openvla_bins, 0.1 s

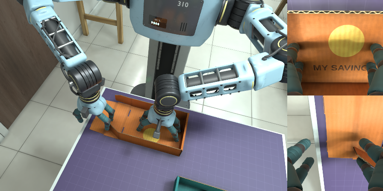R -164 81 730, -5 59 80, 96 25 -12, 79, tips 19 -48 131, 19 47 132, -19 48 132, -19 -47 132. L 52 117 740, -5 59 81, -96 -25 13, 112, tips 19 66 131, 19 -67 131, -19 -67 131, -19 66 131. Base. Camera 677, 5 -59 -81

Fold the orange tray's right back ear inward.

137 125 130 128 128 128 181 128 128 128 128 128 128 128 128 128 128 128 128 128 128 128 128 128 128 233 128 128 128 128 128 128 128 129 129 128 128 128 128 128 128
